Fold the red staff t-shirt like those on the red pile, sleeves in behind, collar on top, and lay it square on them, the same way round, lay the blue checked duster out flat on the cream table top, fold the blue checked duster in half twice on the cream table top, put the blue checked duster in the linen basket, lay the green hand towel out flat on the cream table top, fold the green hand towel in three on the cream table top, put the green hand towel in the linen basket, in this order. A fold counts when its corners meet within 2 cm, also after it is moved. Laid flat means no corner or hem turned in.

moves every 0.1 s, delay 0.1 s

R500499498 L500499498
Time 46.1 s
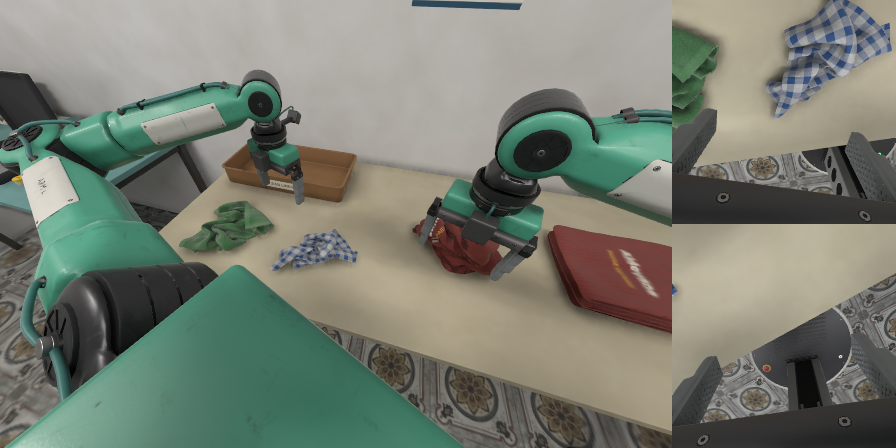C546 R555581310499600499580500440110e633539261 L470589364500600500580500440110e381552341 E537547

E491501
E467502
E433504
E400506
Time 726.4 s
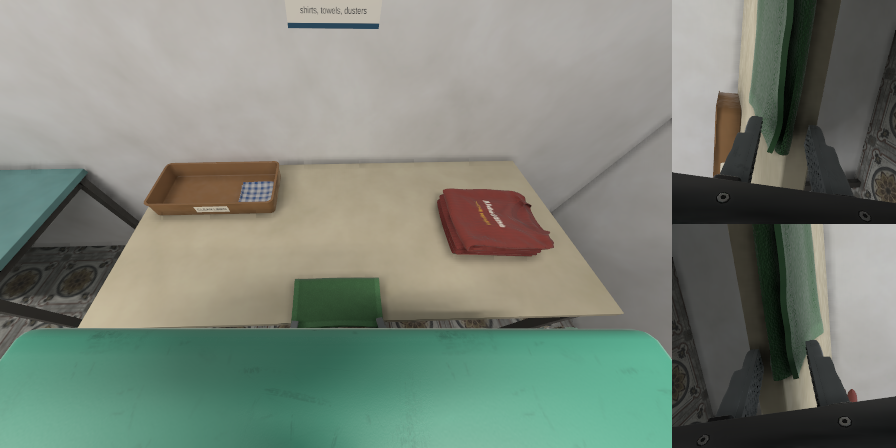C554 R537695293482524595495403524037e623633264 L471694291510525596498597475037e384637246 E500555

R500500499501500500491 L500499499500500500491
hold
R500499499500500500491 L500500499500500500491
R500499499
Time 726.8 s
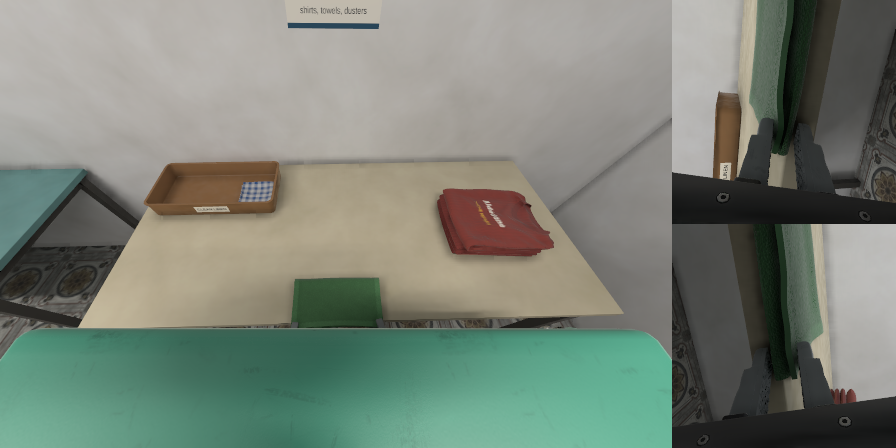C554 R537695293482524595495403523023e623634264 L471694291510525596498597475019e384637246 E500555

R500500499500500500494 L500500499501500500496
hold
R500500499500500500496 L499500499500500500497
hold
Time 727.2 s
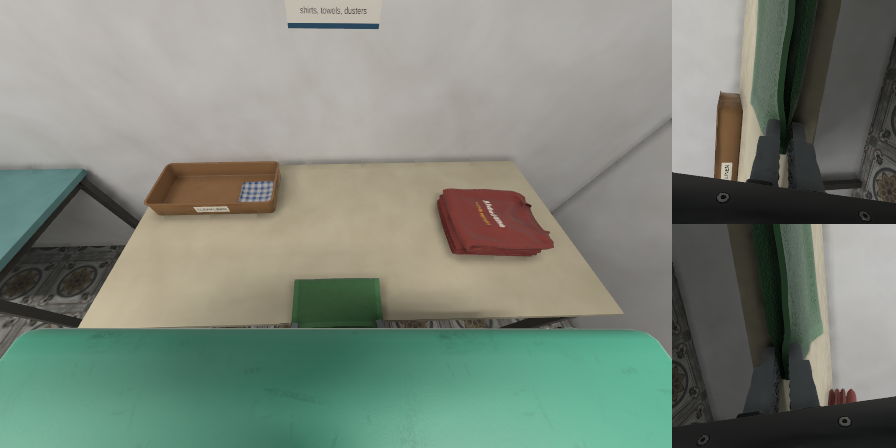C554 R537695293482524595495403523009e623634264 L471694291510524597498597476008e385638246 E500555

L500500499500500500497
Le501501503
R500500499500500500497
hold
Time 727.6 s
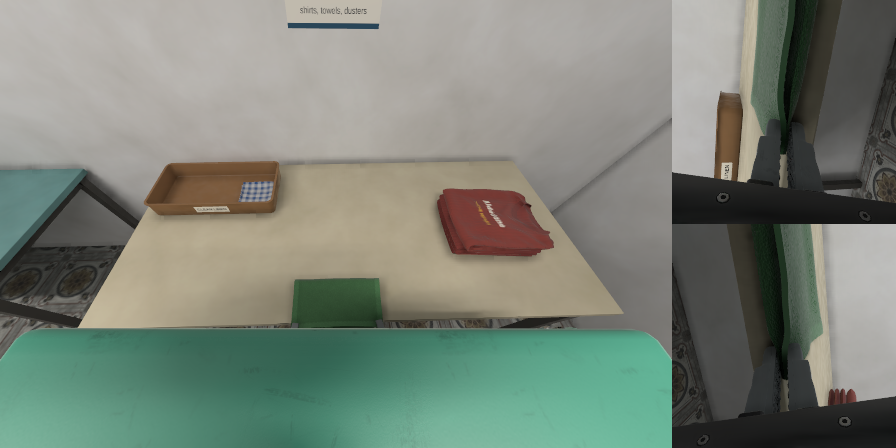C554 R537695293482524595495403523007e623634264 L471694291510524597498597476007e385637247 E500555

R500499499499500500500 L499499499499500501500
R500494499496500500500 L500494499496500500500
R500487500493500500500e509491506 L500488500492500500500
R500481502489500499500e514486508 L500481502489500500500
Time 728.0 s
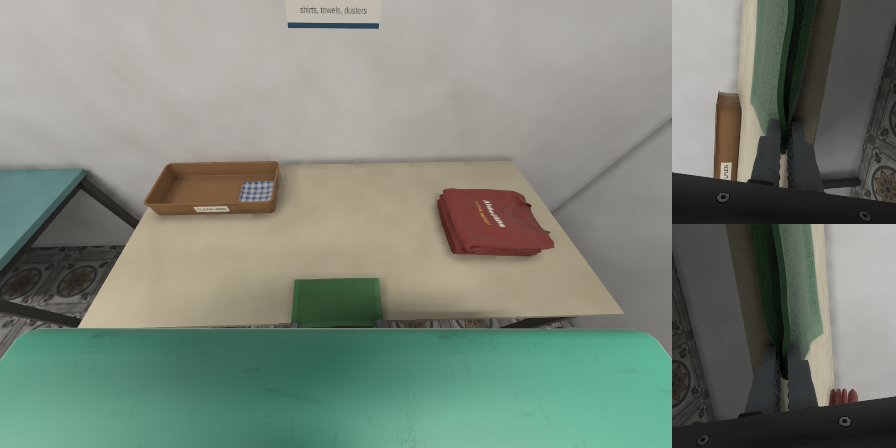C554 R537694293482526595495404526007e624633264 L471693291510527596497596474007e384637247 E500555

R500477504486500499500e517483508 L500477504486500500500
R500475505485500500500e517482509 L500475506485500499500
R500475507485500500500 L500475507485499499500
R500476508485501500500 L500476508485499500500
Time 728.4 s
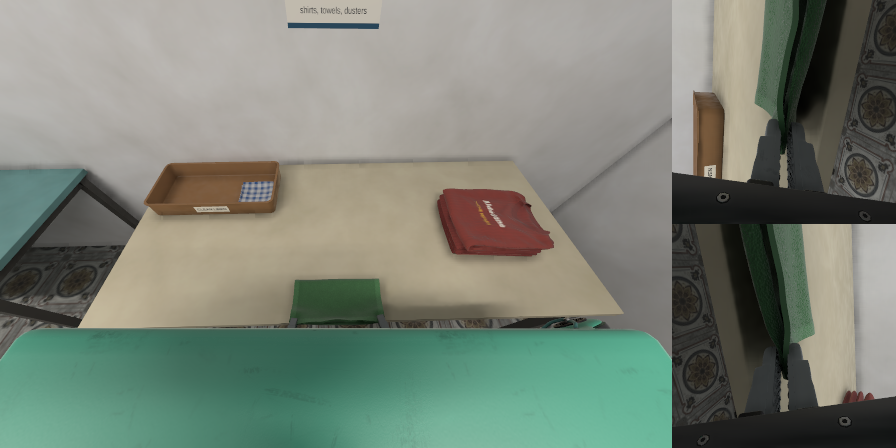C554 R537685295482544588494410544007e631626268 L471684293510545589498589455007e377632249 E500555

R500477509485501500500 L500477509485500500500
R500478511485500499500 L500478511485500499500e493491519
R500479513484500499500 L499479514484500499500
R499479514484500500500 L499480515484500500500
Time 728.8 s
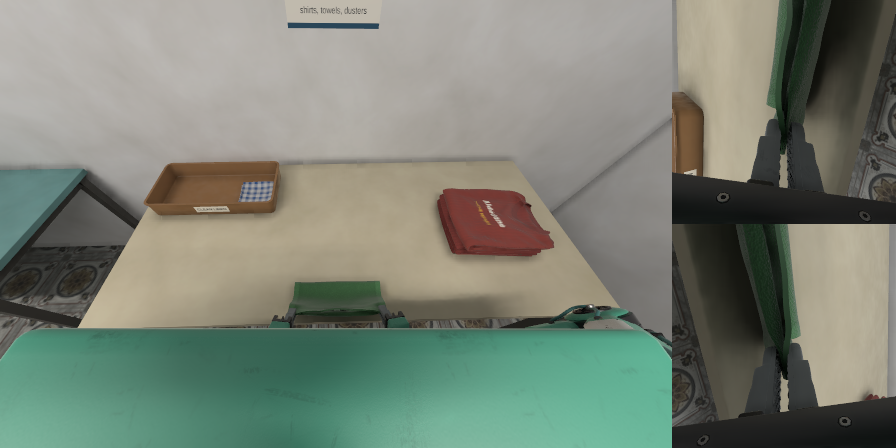C554 R537675299483563576494423563007e636619272 L471674297510564577499577436007e374628254 E500555

R499479514485500500500e504481523 L499480514484500500500
R499479513485501500500 L499480513484499500500
R499479514484501499500 L499479514485499499500
R500480516484500499500 L500479517485500499500
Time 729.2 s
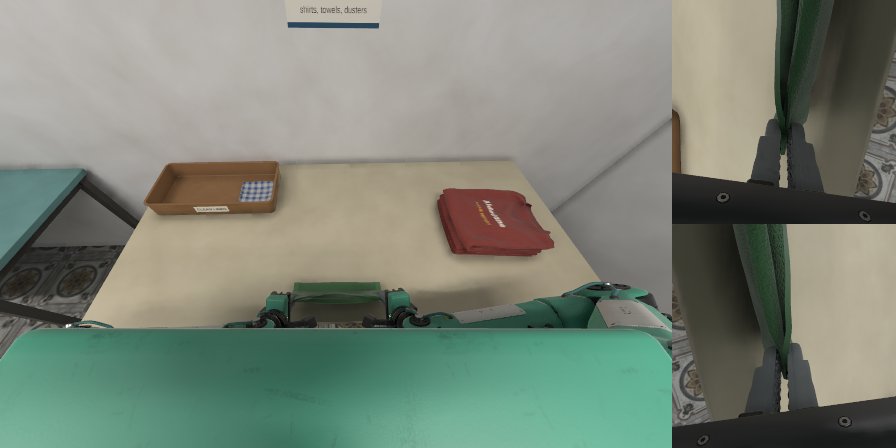C554 R536666305483579559494439579007e638611281 L471665303510580559499560420007e373624264 E500555

R500479518485500500500 L500479519485500500500
R500479519485500500500 L500479519485500500500
R499479519485500499500 L500479519485500500500
R499478519485501499500 L499479519485500499500
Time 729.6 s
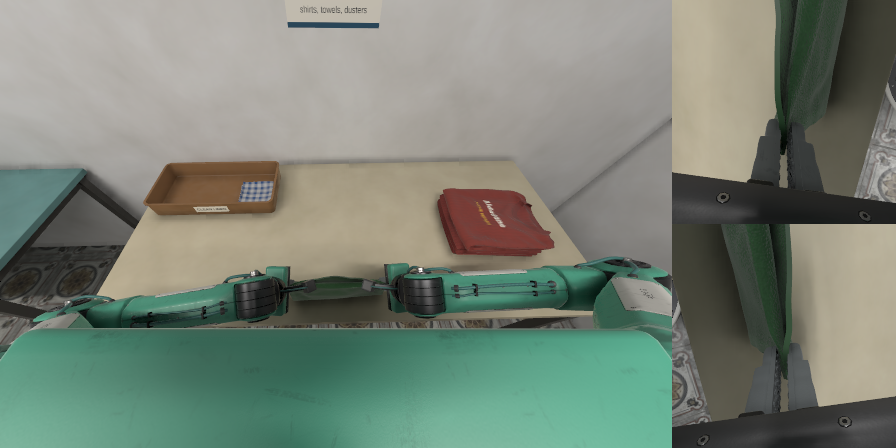C555 R536657313484590540493458591007e638602290 L471657311511591541499541409007e374621275 E500555

R498477519486501500500 L499478519486500499500
R497477519489500500500 L498477519488500499500
R497477519491500500500 L497476520491500500500
R497476519493500500500 L497476520493500500500
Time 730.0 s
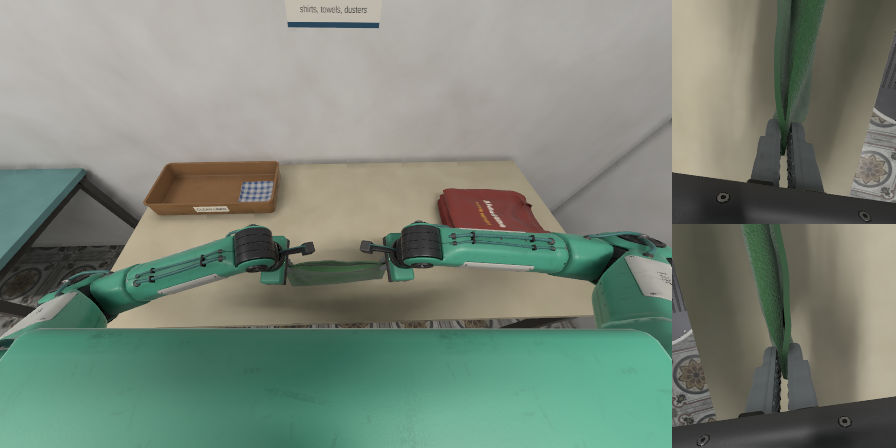C555 R536647322485596522493477597007e636594299 L470647320512597522499523403007e376616286 E500555

R497476520493500500500e493483517 L497477520494500500500
R496477520493500500500 L496477520493500500500
R496478521494500500500 L496478521493500500500
R494480523496500500500 L494481523
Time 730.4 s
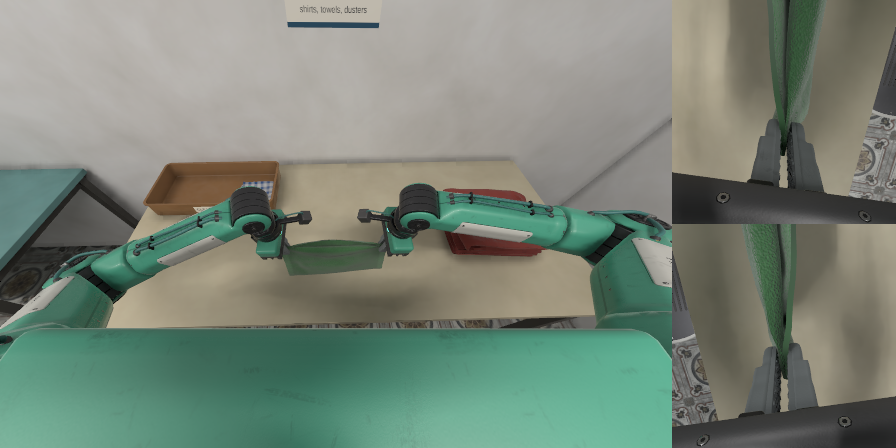C555 R534637331485598512493487599007e633588306 L469637329512598512499513401007e378611294 E500555

R493484525497500500500 L493484525498499500500
R492486527 L491486527498499500500
R491487528 L491488528
R492489526 L492489526e501488510
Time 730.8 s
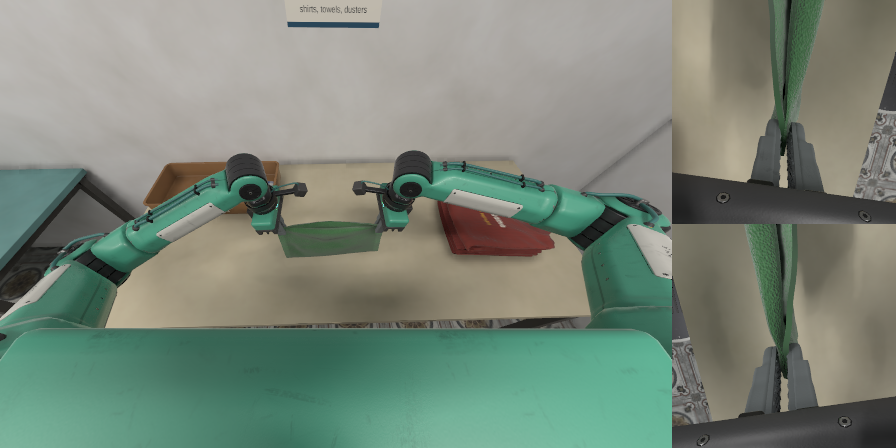C555 R531630342485599507493492599007e629584312 L466630341512599508499508400007e379606300 E500555

R493490524499500500500 L493490524e498483511
R495491519 L494492519499500500500e496480511
R496493513 L495494513e498486508
R498496506 L498495506
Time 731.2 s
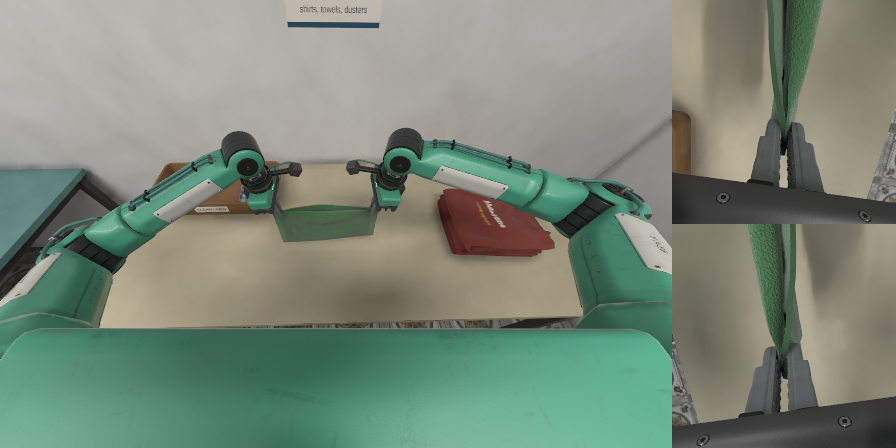C555 R528626353485599506493493599007e623582317 L463627351512599507499507400007e379599304 E500555

L500498501
hold
hold
L500499498
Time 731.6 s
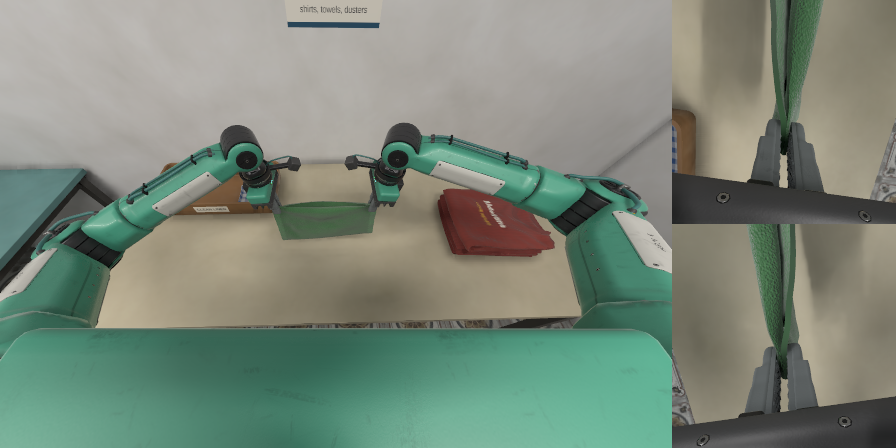C555 R527626355485599506493493599007e622582318 L462626353512599507499507400007e379598305 E500555

hold
B500501500
B502507500
B504515500
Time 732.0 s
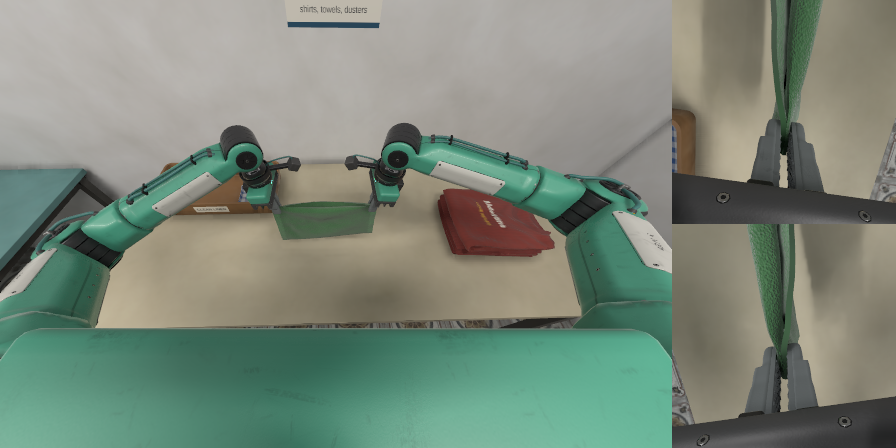C555 R527626355485599506493492599007e622582318 L462626353512599507499507400007e378598305 E500555

B506524501
R495499500 B508532501
B511541501
B513548501
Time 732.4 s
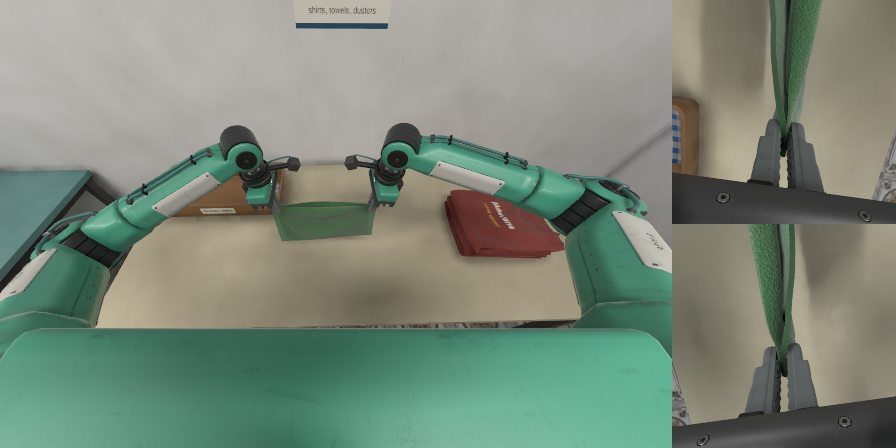C555 R527626355485599506493492599007e621582318 L462626353512599507499507400007e377598305 E500555

B514553501
B515558501
B516562502
B517565502
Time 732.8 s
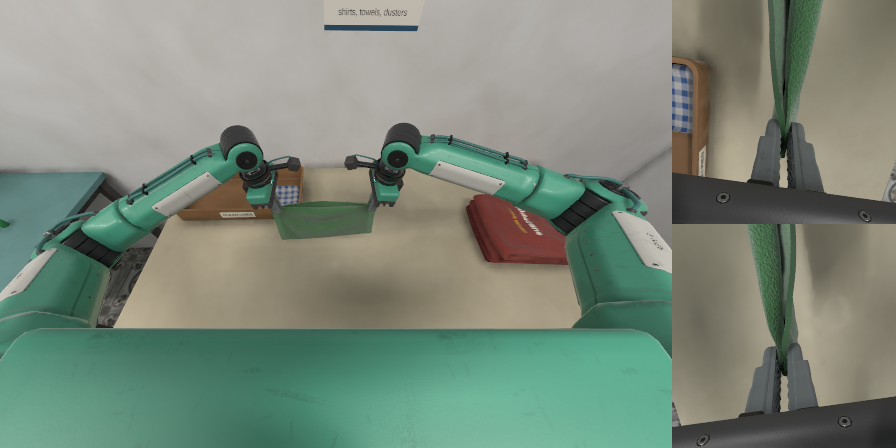C555 R527626355485599506493492599007e622582318 L462626353512599507499507400007e378598305 E500555

B518567502
B518568501
B518568501
B517566502
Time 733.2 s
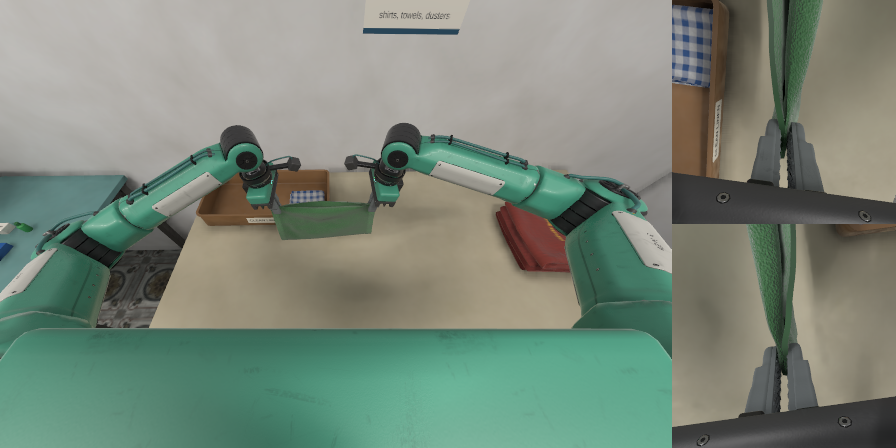C555 R527626355485599506493492599007e622582318 L462626353512599507499507400007e379598305 E500555

B516562502
B515558502
B514553501
B513546501
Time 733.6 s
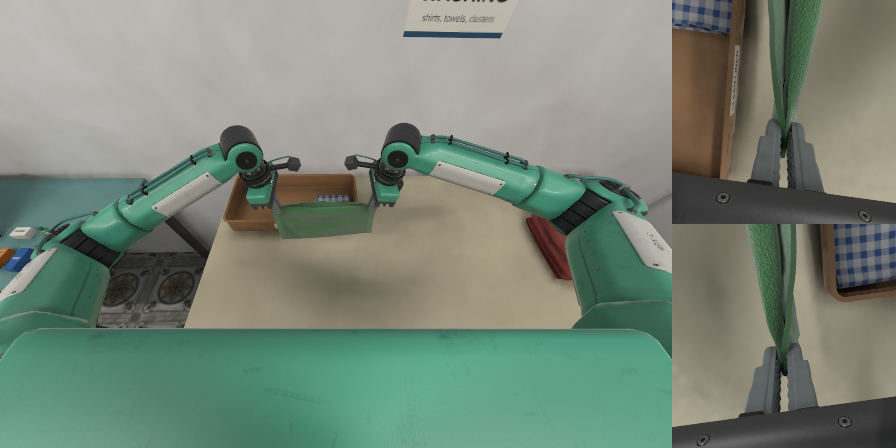C555 R528626355485599506493492599007e623582318 L463626353512599507499507400007e379598304 E500555

L502499499 B511539501
B508532501
B506523500
B504514500
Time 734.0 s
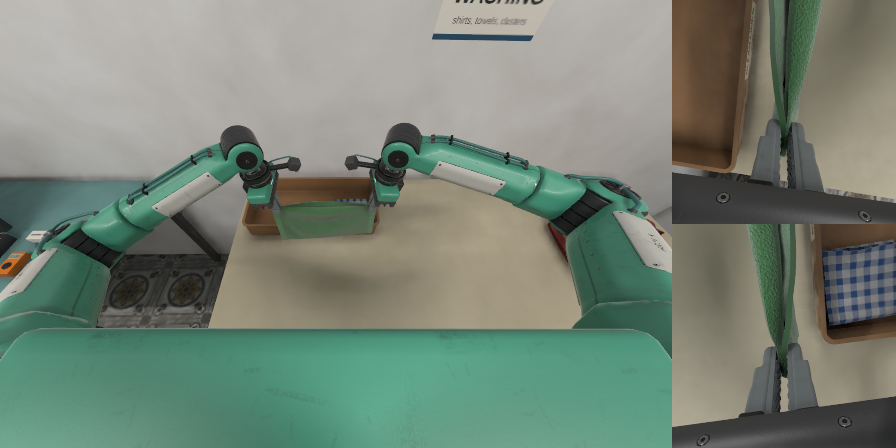C555 R528626355485599506493493599007e623582317 L463626353512599506499507400007e380598304 E500555

B502506500
hold
hold
hold
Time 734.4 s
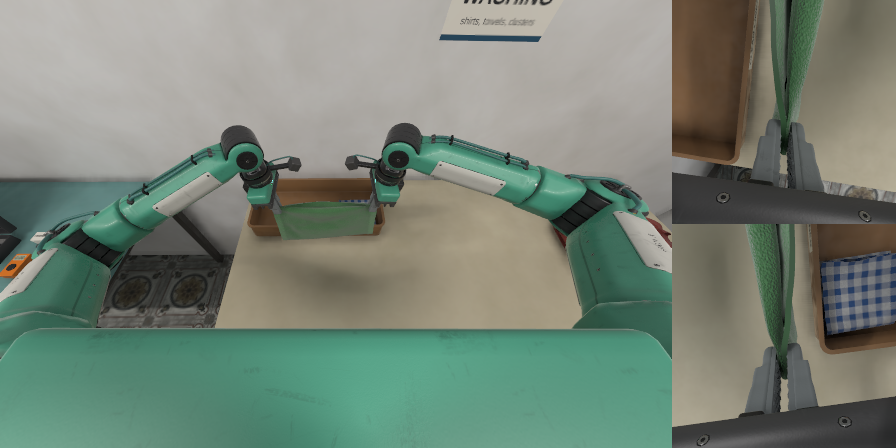C555 R528626355485599506493492599007e623582317 L463626353512599507499507400007e379598305 E500555

hold
hold
hold
hold
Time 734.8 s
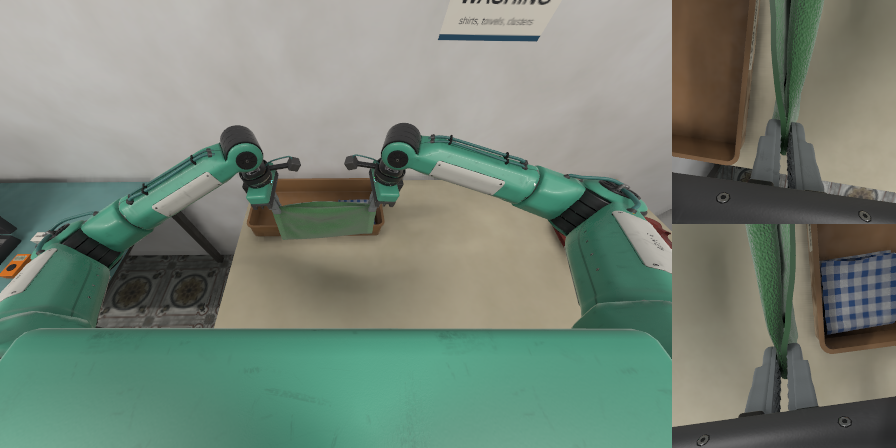C555 R527626355485599506493492599007e622582318 L462626353512599507499507400007e379598305 E500555

hold
R497499505 L497499505
R492499512 L492499512
R487499520501500500500 L487499520501500500500
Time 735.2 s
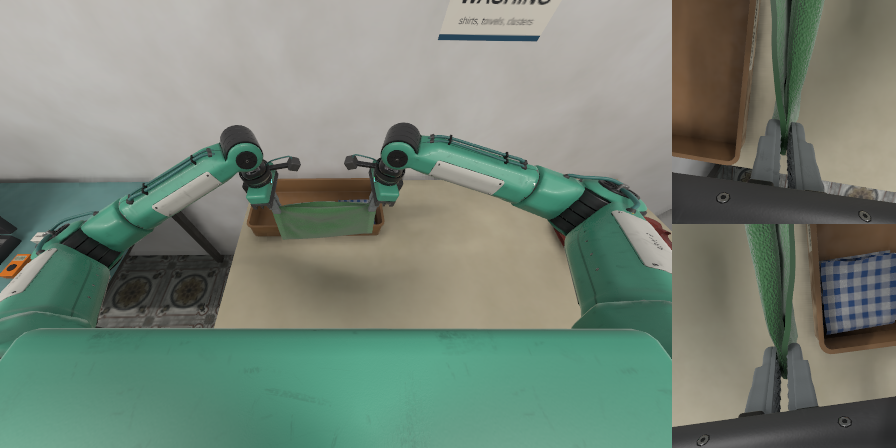C555 R527626356485599506493492599007e621582318 L462626354512599507499507400007e378598305 E500555

R484499525 L484499525
R484499526501500500500 L483499526501500500500
R484498526502500500500 L484499526501500500500
R485498526 L484498526502500500500
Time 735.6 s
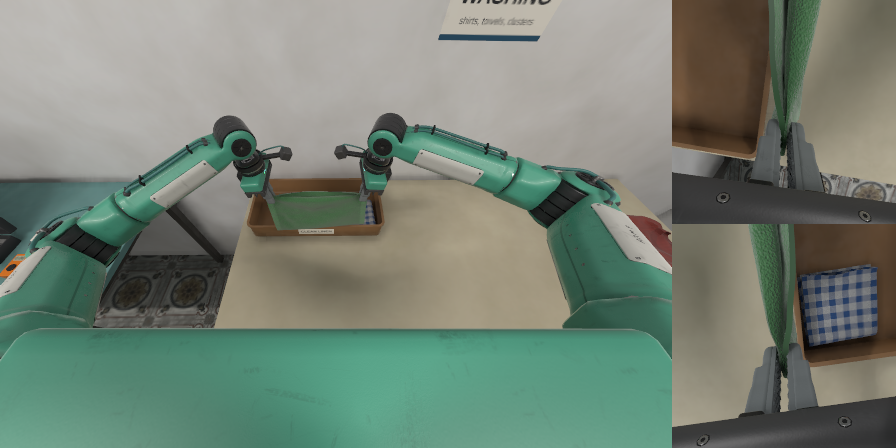C555 R521626366485599507493491599007e614582323 L456626364512599508499508400007e378596305 E500555

R485499526 L484498526
R484499526501500500500 L484498526
R484499526502500500500 L484499526501500500500
R485499526 L484499526502500500500
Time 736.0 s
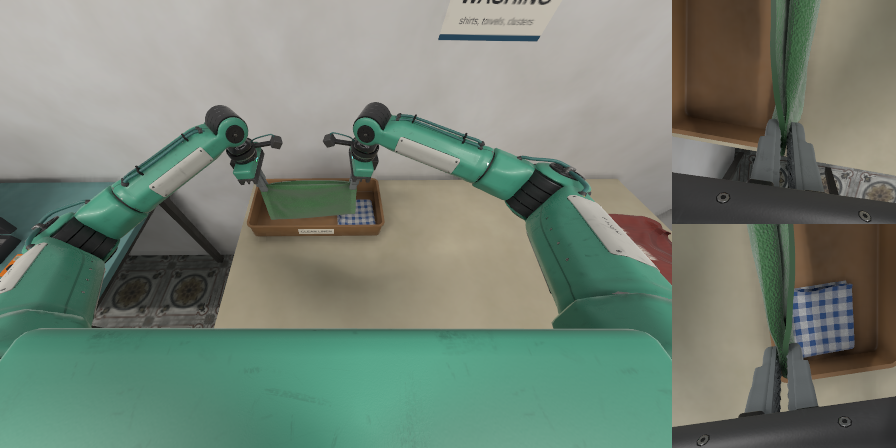C555 R514626378485598509493490599007e604581328 L448626376512599509499509400007e378594307 E500555

R486499526502500500500 L485499526
R487499527 L487500527502499501500
R489501528502500500500 L489501527502499501500
R491503529502500500500e476495507 L490502528502500500500
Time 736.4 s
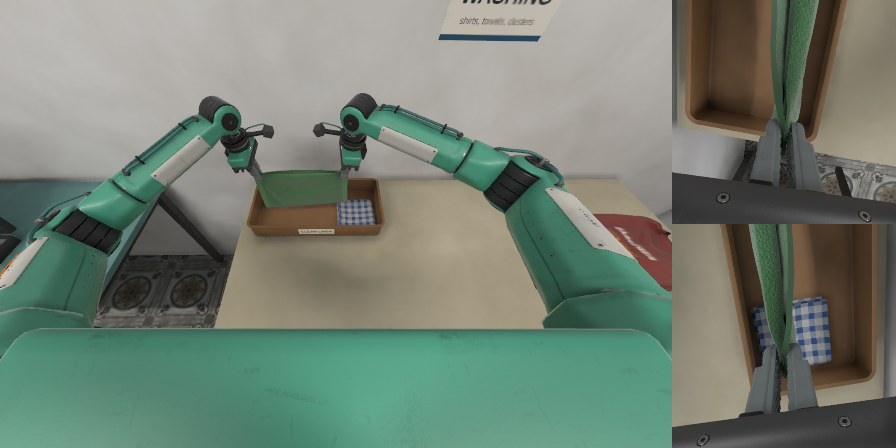C555 R507626390485598511493488599007e593580332 L442626388512599512499512401007e380592309 E500555

R492503529503500501500e477494507 L491502529502500500500
R492502529 L491503529503500501500
R492502529502500500500 L492503529
R492503529503500500500 L491503529502500500500
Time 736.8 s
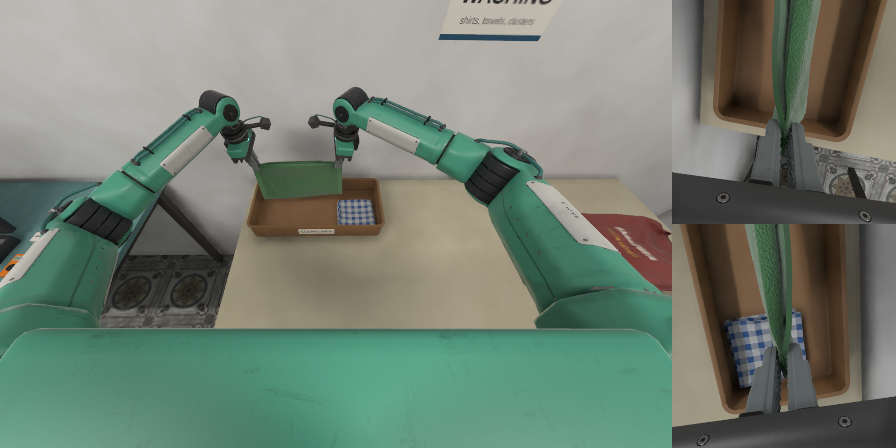C555 R503628403485598514493485599007e583577335 L438628401512598514499514401007e385590314 E500555

R492503529503500500500 L492503528502500500500
R493504528503500500500 L492505527503499500500
R494507526 L493507526
R496514521 L495514521502500501500
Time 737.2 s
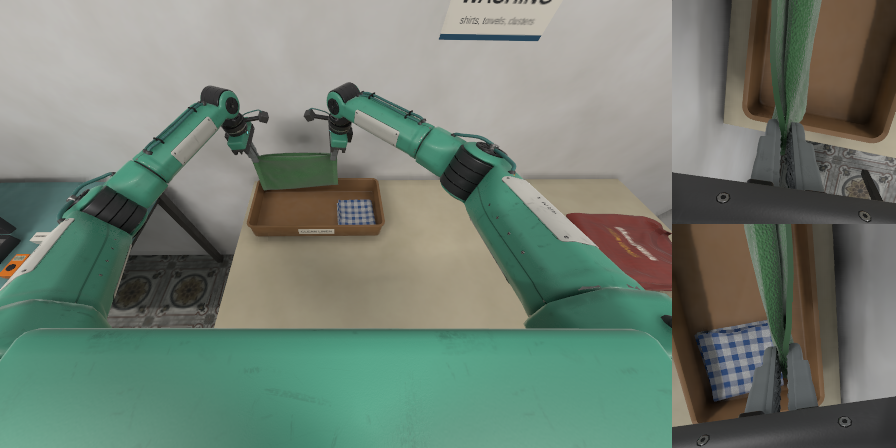C555 R499630416485597517493482598007e570576337 L433630414512598517499517401007e391588319 E500555

R497520517 L497520517
R499525513 L498525513
R500527509 L500526509
R501527504 L500526504
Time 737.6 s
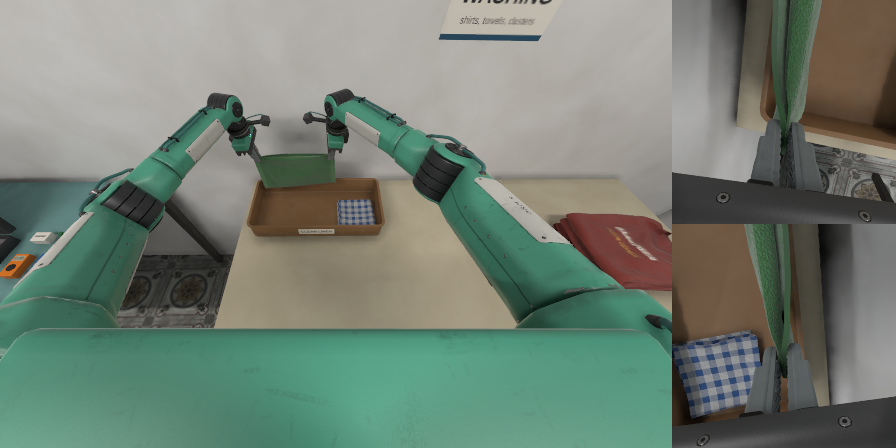C555 R496639425485597517493482598007e556577336 L432639423512598518499518402007e399589323 E500555

R502525499 L501524500
R502519497 L501520498
R502513497 L501514498
R502506497 L501506499
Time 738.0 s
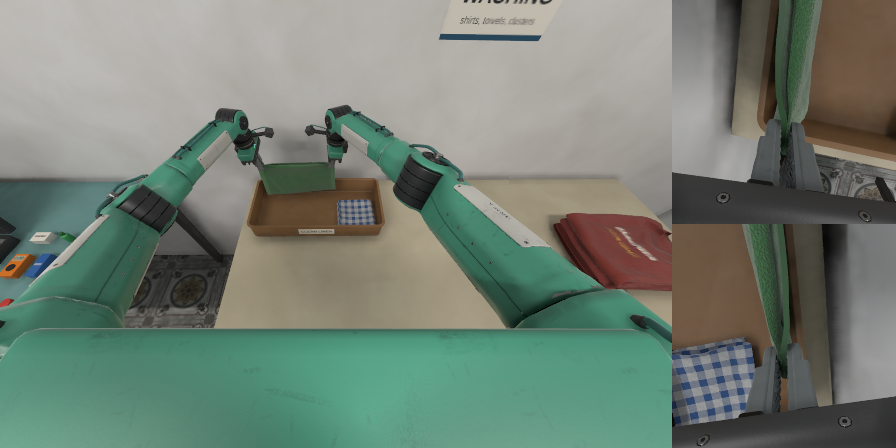C555 R496650426485597517493481598007e547580334 L431650424512598518499518402007e403592323 E500555

hold
R502498496501500500500
L501498498
R503498495
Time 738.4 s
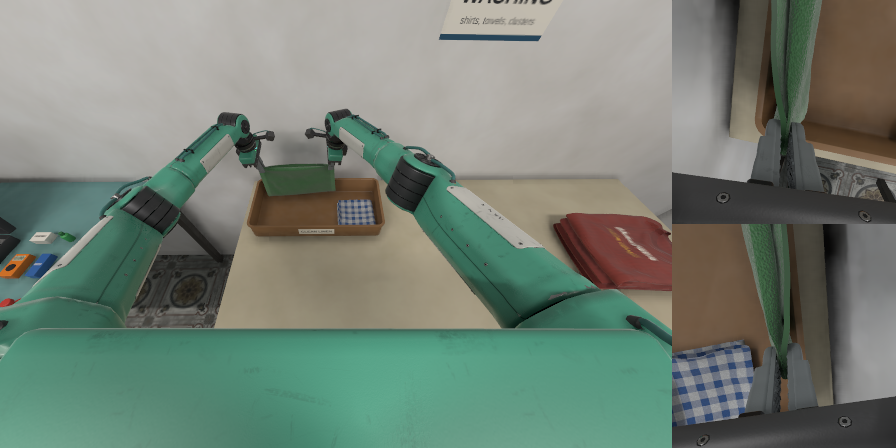C555 R496652427485597518493481598007e544580333 L431652425512598518499519402007e403593323 E500555

hold
hold
hold
hold
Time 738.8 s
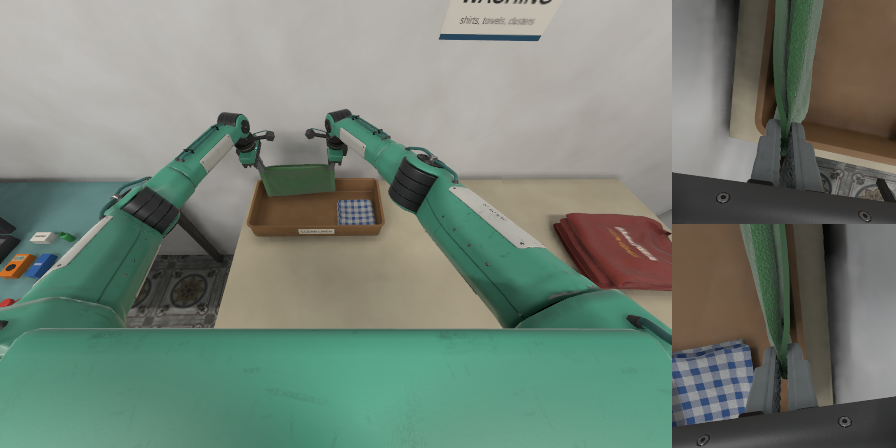C555 R496652427485597518493481598007e545580333 L431652424512598518499519402007e403593323 E500555

L501498498
hold
L502498497
hold
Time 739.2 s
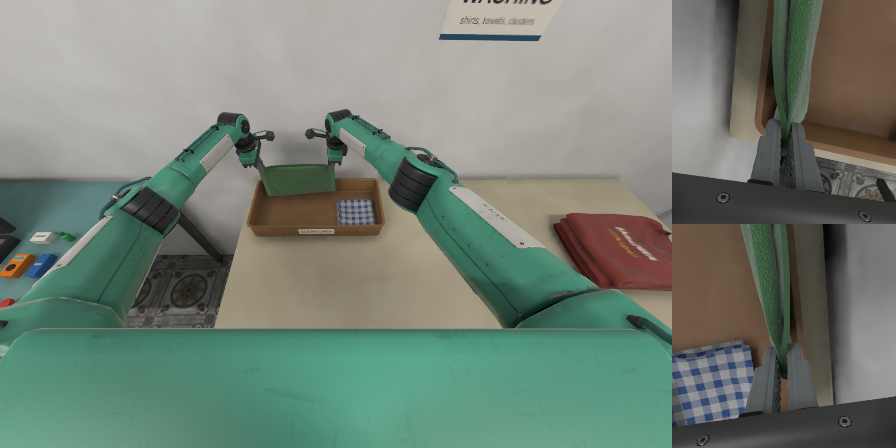C555 R496652427485597518493481598007e545580333 L431652424512598518499519402007e403593323 E500555

L501498498
hold
hold
hold
hold
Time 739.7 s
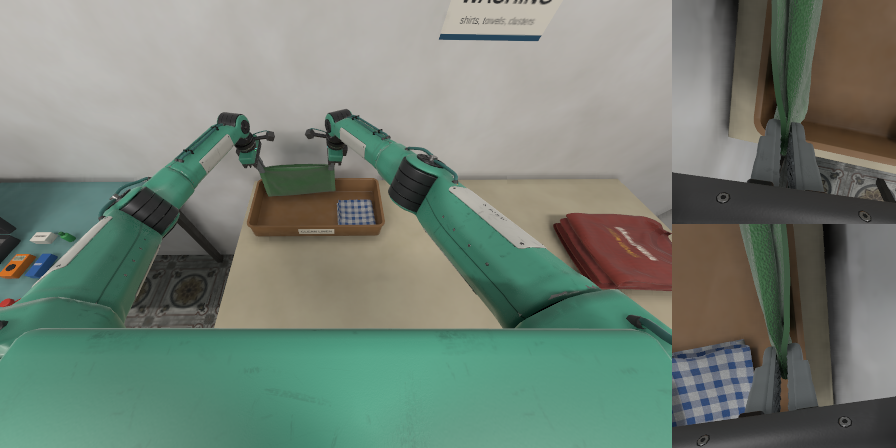C555 R496652427485597518493481598007e545580333 L432652424512598518499519402007e403593323 E500555

hold
R502502495501500500500 L501503498501500500500
R502507494 L501508497
R502512492502500500500 L501512493502500500500
R502512489503500500500 L501513491e496506494
R503511485503500500500 L501511487503500500500
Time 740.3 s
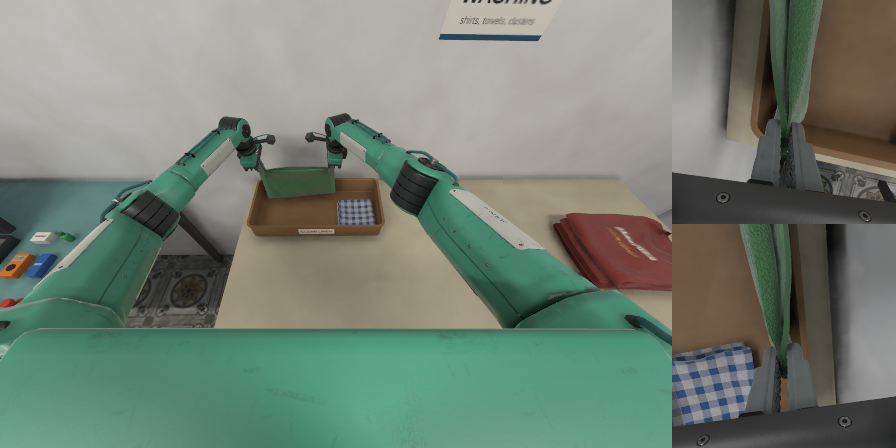C555 R496655426485597520493479598007e548583333 L432655423512597520499520402007e402596321 E500555

R503508482503499500500e527511499 L502508483503500500500
R502508480503500500500e524510499 L501508481503500500500
R501509481502500501500e519510497 L500509482503500500500
R501511482502500501500 L501510483
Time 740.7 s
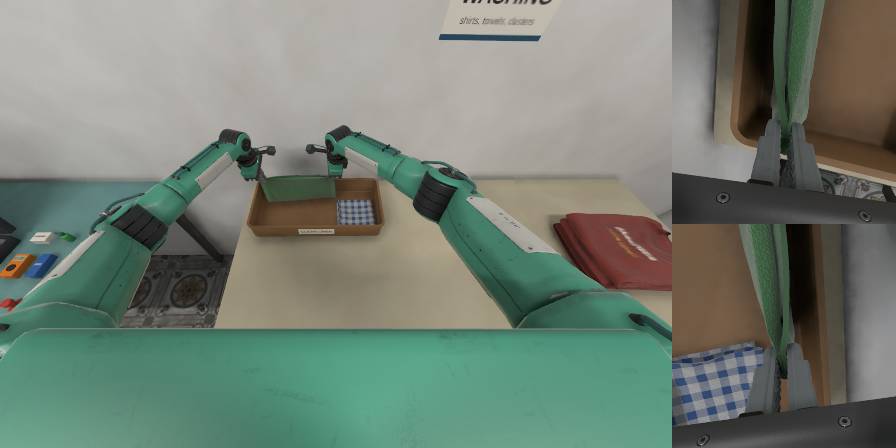C555 R497660419485596524493475597007e561589333 L432660417512596523499524403007e395600315 E500555

R502512483 L501511483502500500500
R502512483502499500500 L501512483
R501511483 L501511484502500500500
R501512483501500500500 L501511484
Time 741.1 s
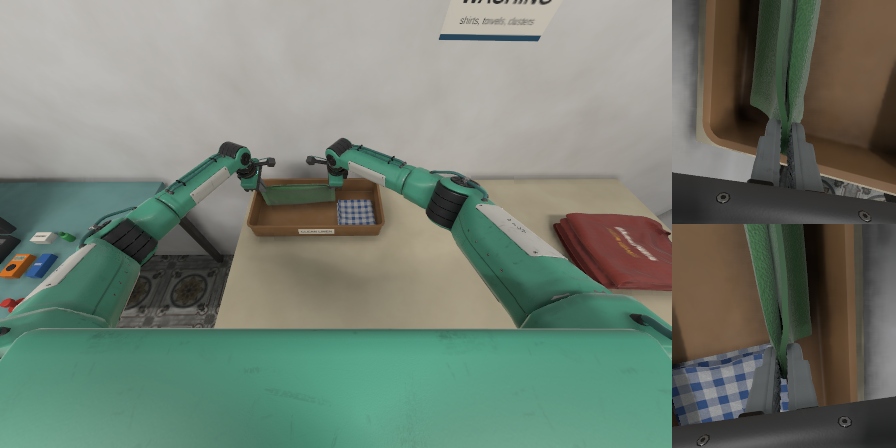C555 R497666412484595526493473596007e569594331 L432666410512596526499526404007e390604309 E500555

R501512484 L501512484
R502513485501500500500 L502513485501500500500
R502514485 L501513485
R501514484501500500500 L501513484501500500500
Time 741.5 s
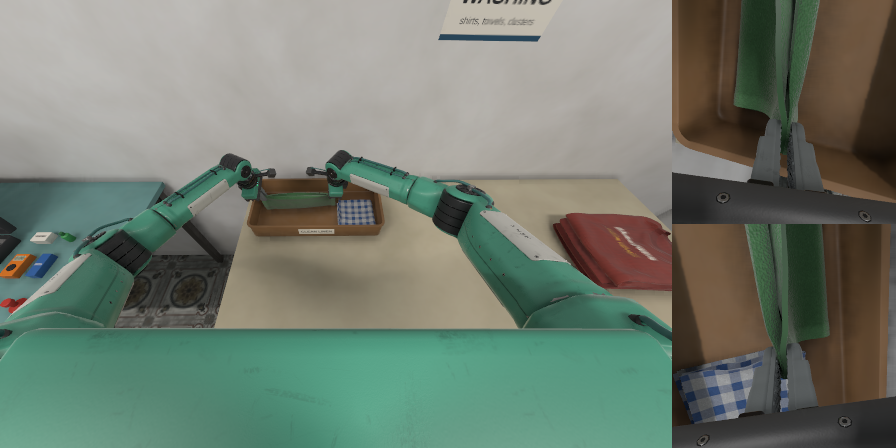C555 R497672406485595527493472596007e574598329 L432671404512595527499528404007e386607304 E500555

R501513485 L501513484
R501514485501500500500 L501513485501500500500
R501514486 L501514486
R502514487e501506497 L501514488
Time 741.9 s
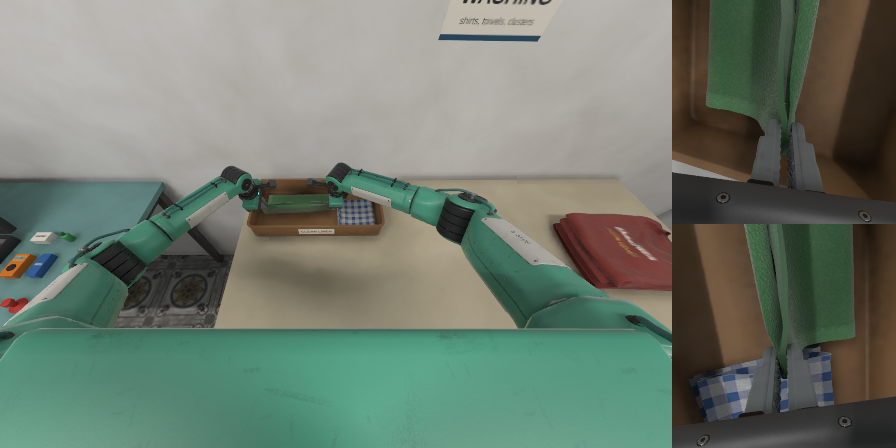C555 R497678400485595528493471595007e576602327 L432678398512595528499529404007e384610300 E500555

R501512488 L501513489
R501509491 L501509491
R501507493 L501507493
R501503496 L501503495
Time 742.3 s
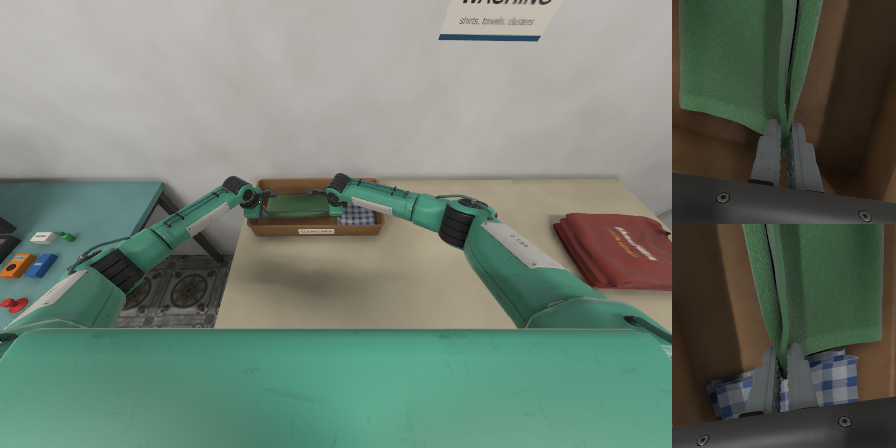C555 R497684395485595528493471595007e578604325 L432684393512595528499529404007e383612297 E500555

hold
hold
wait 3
R502499498
hold
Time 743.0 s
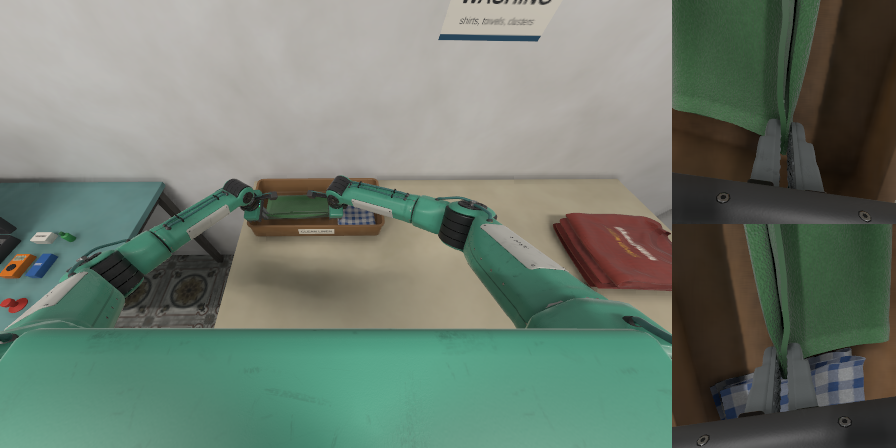C555 R497685394485595528493471595007e578605325 L432685392512595528499529404007e383613296 E500555

hold
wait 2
R501500498 L500500498
R501501496 L501501496
R501502494 L501502495
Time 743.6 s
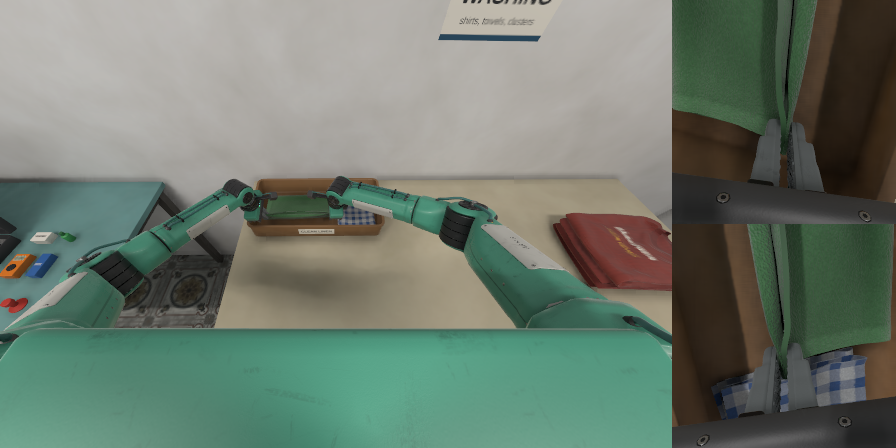C555 R497685394485595528493471595007e578605325 L432685392512595528499529404007e383613296 E500555

R501502494 L501503494
R501502495 L500502494
R501501496 L500501496
L500500498
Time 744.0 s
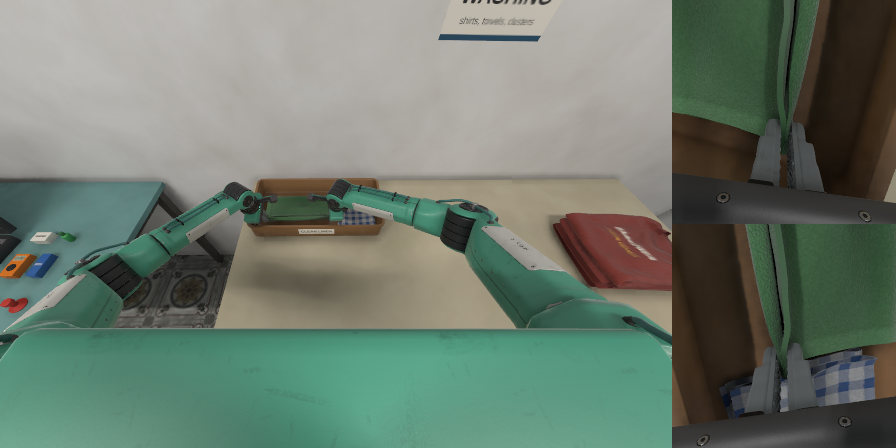C555 R497687392485595528493471595007e579606324 L432686390512595528499529404007e382613295 E500555

hold
L501499499
hold
R501499499
hold
R501499499501500500525 L501499499500500501525
hold
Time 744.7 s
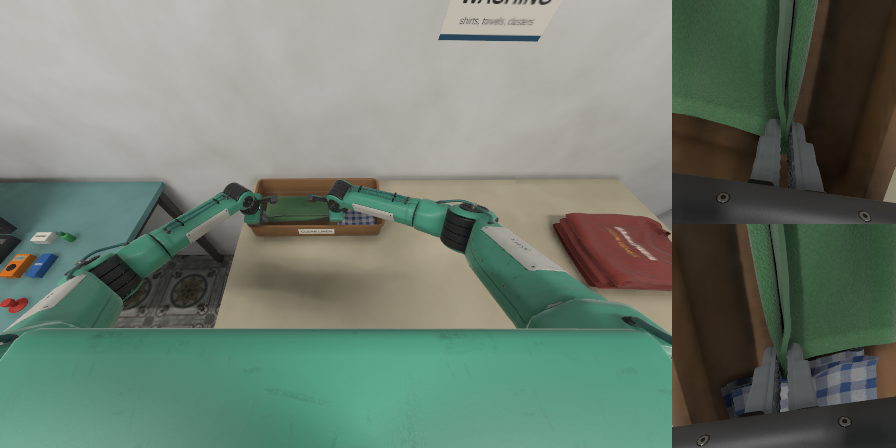C555 R497687392485595528493471595007e579606324 L432687390512595528499529404007e382613294 E500555

L501498499
hold
hold
hold
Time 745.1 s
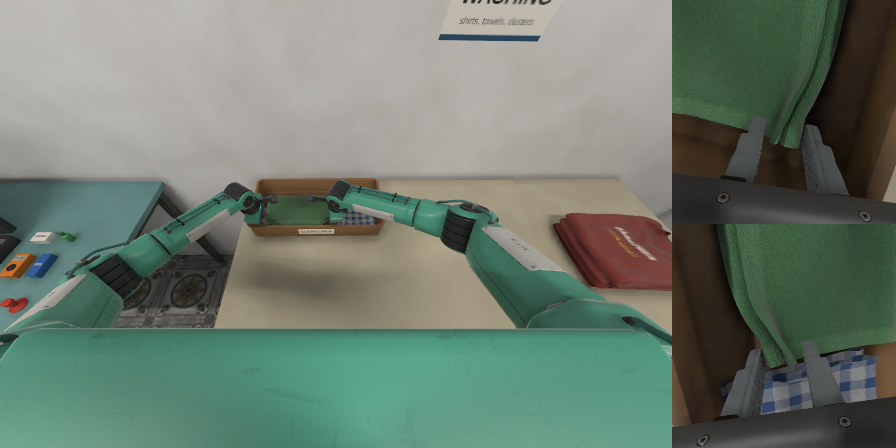C555 R497687392485595529493470595032e579606324 L432687390511595528499529404032e382613295 E500555

hold
R501497497497501499500 L501497497498499501500
R501494495494502497500 L501494495495499502500
R500491494492502495500 L501491494493498504500
R500490494492503495500 L500489494492498504500
